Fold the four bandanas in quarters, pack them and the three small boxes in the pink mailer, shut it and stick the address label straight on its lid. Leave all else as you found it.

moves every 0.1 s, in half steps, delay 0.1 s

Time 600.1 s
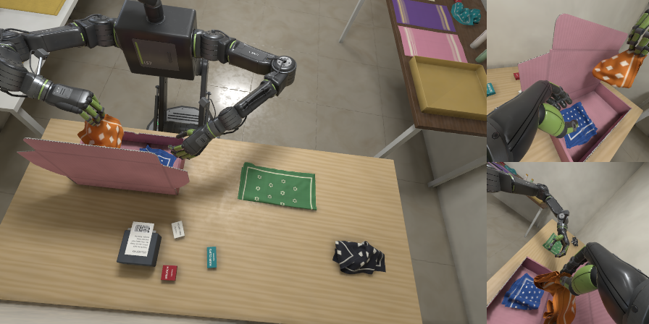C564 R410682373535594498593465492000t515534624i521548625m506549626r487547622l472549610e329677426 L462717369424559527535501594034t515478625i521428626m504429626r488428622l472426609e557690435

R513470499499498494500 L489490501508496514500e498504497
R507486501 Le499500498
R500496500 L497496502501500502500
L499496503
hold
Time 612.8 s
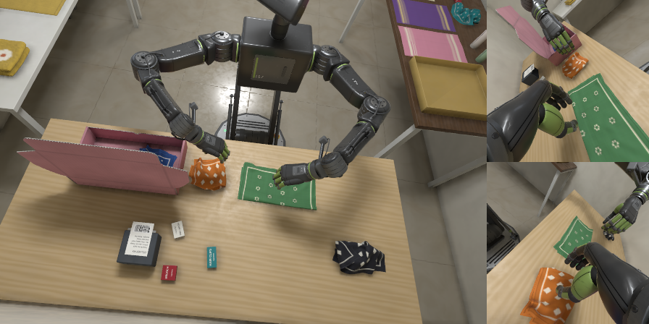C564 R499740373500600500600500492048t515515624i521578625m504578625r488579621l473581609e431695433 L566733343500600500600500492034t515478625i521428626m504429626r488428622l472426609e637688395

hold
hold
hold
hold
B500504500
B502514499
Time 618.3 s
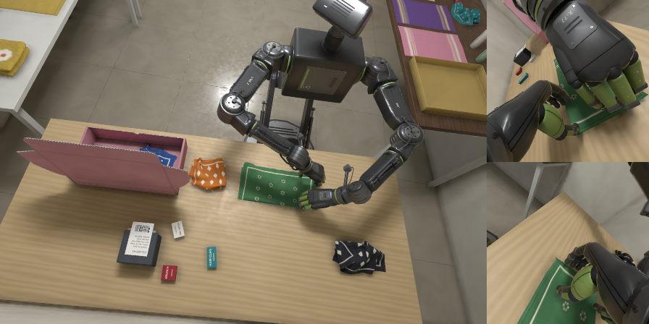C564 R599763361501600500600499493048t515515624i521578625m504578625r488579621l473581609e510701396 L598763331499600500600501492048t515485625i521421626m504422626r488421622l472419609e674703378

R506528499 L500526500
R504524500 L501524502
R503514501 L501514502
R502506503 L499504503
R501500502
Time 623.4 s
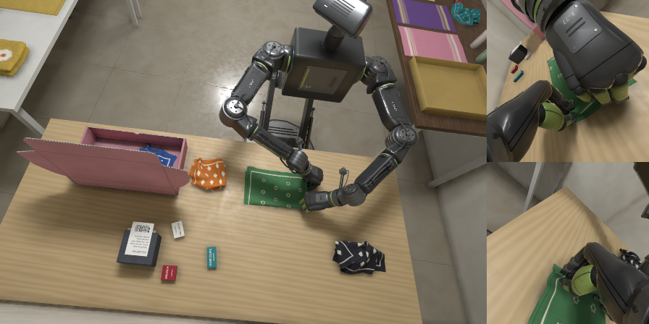C564 R601769360501600499600499492003t515531624i521549625m504549625r488548622l472549609e512705396 L597769331500600500600500492001t515465625i521450626m504449626r487453622l472451609e672708378

Lt501485495
L503508501
Rt501514496m501497499
hold
R500508504
Rm500496499 L503510501
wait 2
Rt501516495i499492497 Lt501484495i499509497
R497508504t502525491i498488495m501494497 L503508501t502475491i498513495m500507497
R497506504t504532487i498484493m501492496 L503506501t503468486i498517492m500509495
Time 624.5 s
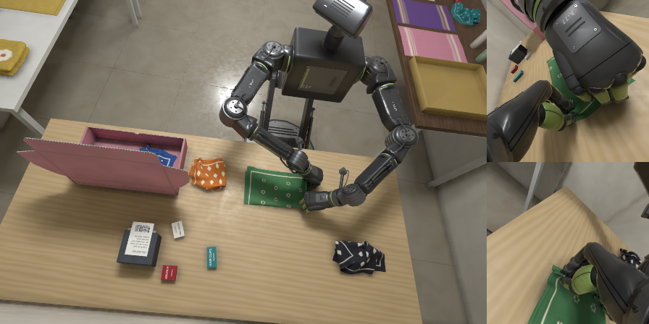C564 R601769360501600499600499492001t515533625i521548625m504549625r488548622l472549609e512705396 L597769331500600500600500492000t515464625i521450626m504449625r488454622l472451609e672708378

L503504501m501509496
R500504504
Ri499483492
hold
Rm501491495
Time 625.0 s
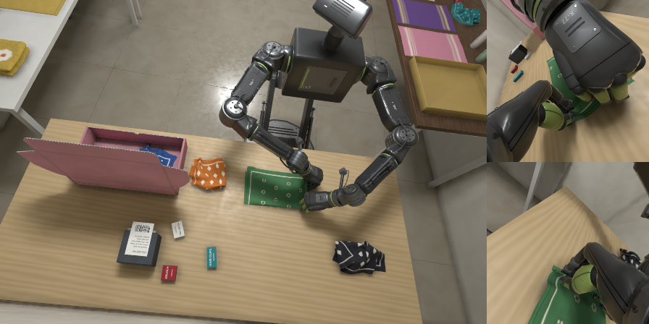C564 R601769360501600499600499492000t515534625i522549625m504549626r488548622l472549609e512705396 L597769331499600500600501492000t515463625i521449626m505449626r487454622l472451609e672708378

Rt504531487
hold
hold
R497490506501500502500 L499488503500500500500
R495472507499500503500 L498470505497500499500
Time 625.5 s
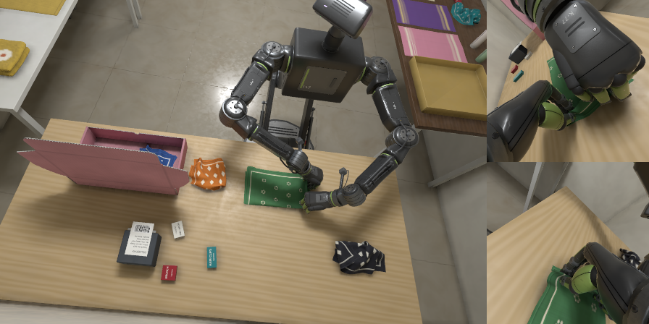C564 R600769360501600499600499492000t515534625i522549625m506549626r488548622l472549609e512705396 L597769331499600500600500493000t515463625i521449626m505449626r488454621l472451609e672708378

R495450507497500502500 L494448506496500500500
R494436510496500500500 L491436509496500500500m500509495
R488432511496500500500 L490432510496500500500
R485432510e484460513 L485432510496500500500e497460499
R483432511498500501500 L482434512e495456503
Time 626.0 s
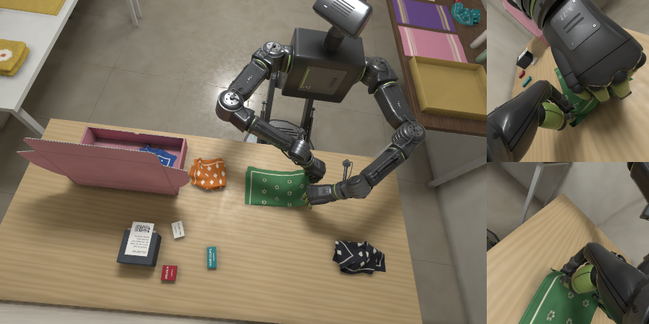C564 R597753362500600496600500493000t516534625i522549625m506549626r488547622l472549609e507695399 L594753333499600495600500492000t515463625i521449626m505449626r487454622l472451609e674698379

R482434512497500502500 L480434513497500499500
R481434515496500500500 L483434514496500500500
R484432516 L484434516
R490434515498500501500 L490434515497500499500
R495432512496500500500 L493434513497500499500
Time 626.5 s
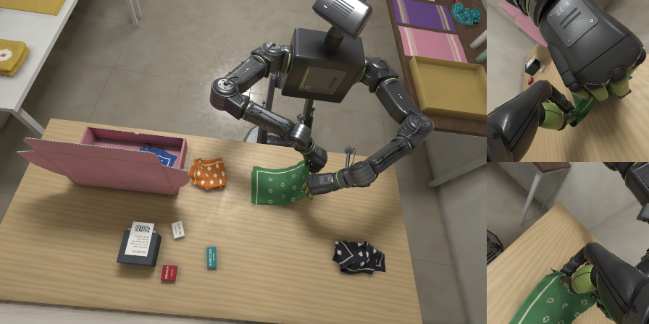C564 R593736365499600493600500493000t516534625i522549625m506549626r488547622l472549609e503688403 L590737336499600493600500492000t515463625i521449626m505449626r487454622l472451609e673690379

R500432512e497466511 L498434513497500502500e499462507
R502432512498500501500e503462510 L501434513
R503432514498500501500 L503432514497500499500
R504434516 L503434514497500499500
R503432514498500501500 L502430515
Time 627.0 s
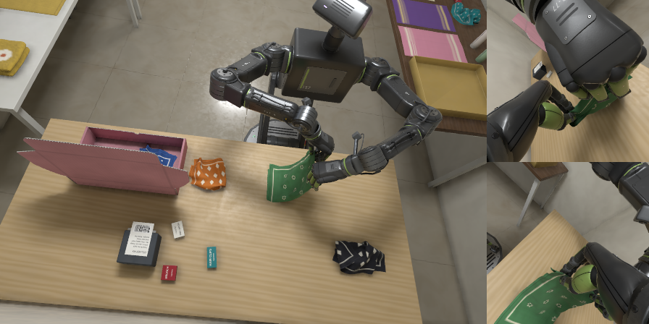C564 R592719368499600490600500493000t516534625i522549625m506549626r488547622l472549609e502679406 L589719339499599490600500492000t515463625i521449626m505449626r487454622l472451609e674680382

R503434514 L502434515498500501500
R502446512497500499500 L502448512497500499500e496470509
R500462509 L500464509
R501482506 L500482504
R502494503
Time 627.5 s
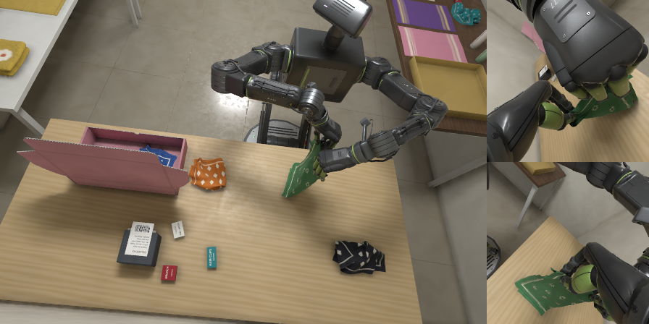C564 R593705371499599488600500493000t516534625i522549625m506549626r488547622l472549609e503673408 L589705342499599488600500492000t515463625i521449626m505449626r487454622l472451609e673672384

R501498502 L501498502
hold
hold
R501496502 L502494503
R501486502e501482502 L501484502e500486500
R501470502e501464502 L501468502e500470500
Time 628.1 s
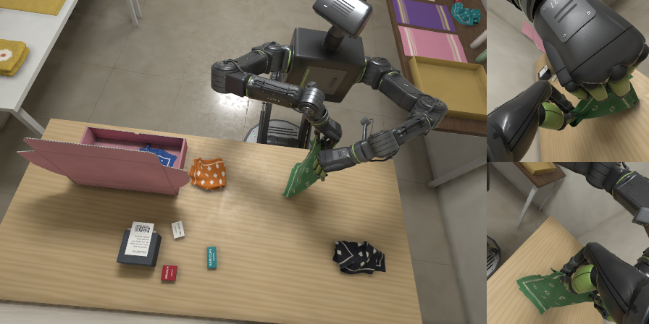C564 R593704371499599489600500493000t516534625i522549625m506549626r488547622l472549609e504671408 L589704342499599488600500492000t515463625i521449626m505449626r487454622l472451609e673671384

R501454502e501456502 L501454502e500458500
R501446502e502454499 L501446502e497456499
R502442503e504452500 L501442502e496454500
R502450503e502458499 L502452503e498458501
R501456502e502460499 L502458503e500460500
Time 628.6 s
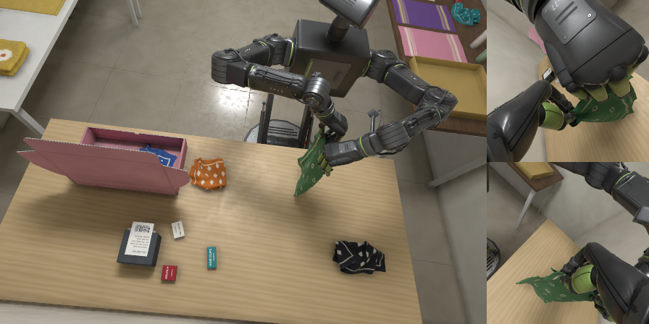C564 R593693371499599489600500493000t516534625i522549625m506549626r488547622l472549609e504661408 L589692342499599488600500492000t515463625i521449626m505449626r487454622l472451609e672661384

R501460502e501462497 L501462502e499462498
R502460503e499460498 L501460502e499460498
R502462503e499458498 L501460502e502460499
R499470503e497464499 L502470503e502466499
L502486503
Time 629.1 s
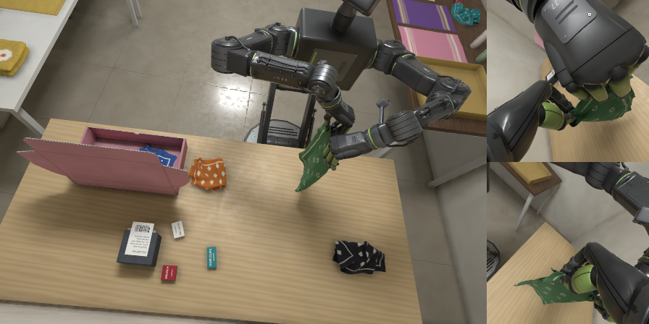C564 R593681371499599489600500493000t516534625i522549625m506549626r488547622l472549609e503647408 L589680342499599488600500492000t515463625i521449626m505449626r487454622l472451609e673647384

R501496502
hold
hold
hold
hold
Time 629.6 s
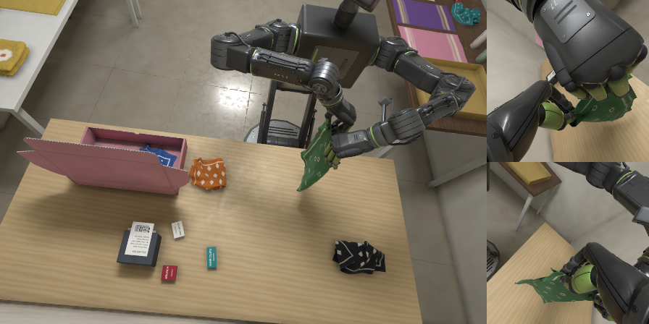C564 R593680371499599489600500493000t516534625i522549625m506549626r488547622l472549609e503647408 L589680342499599488600500492000t515463625i521449626m505449626r487454622l472451609e673647384

hold
hold
hold
hold
hold
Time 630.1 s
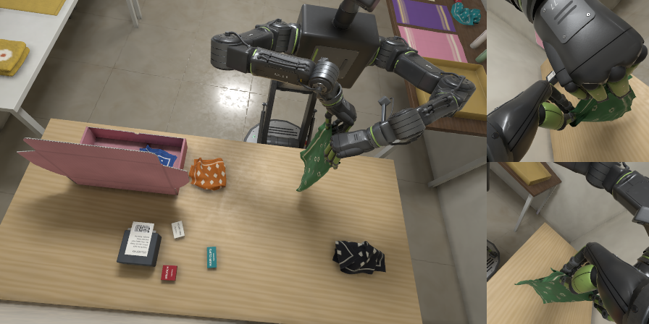C564 R593680371499599489600500493000t516534625i522549625m506549626r488547622l472549609e503647408 L589680342499599488600500492000t515463625i521449626m505449626r487454622l472451609e673647384

hold
B500498500
B500493500
B500488500
B500483500
B499478500
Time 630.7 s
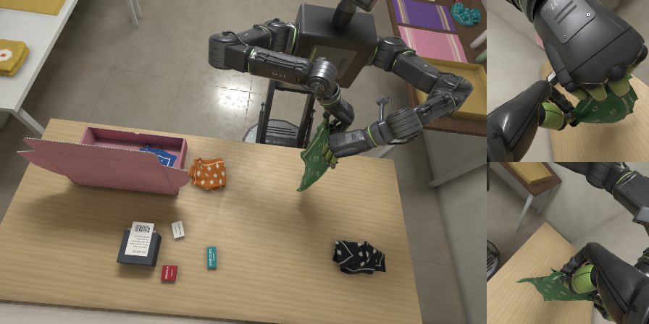C564 R589680371499599489600501493000t516534625i522549625m506549626r488547622l472549609e499647409 L585680342499599488600500492000t515463625i521449626m505449626r487454622l472451609e668647385

B499472500
B499468500
B500463500
B499460500
B499456500
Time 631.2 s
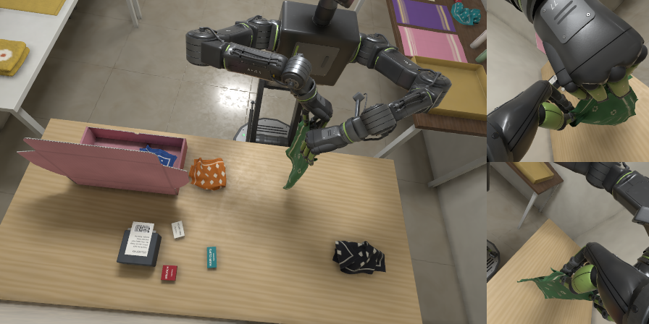C564 R570680373499599489600500493000t516534625i522549625m506549626r488547622l472549609e481647411 L567680344499599488600500492000t515463625i521449626m505449626r487454622l472451609e650647387

B499451500
B499448500
B499445500
B499443500
R499498503 B499441500
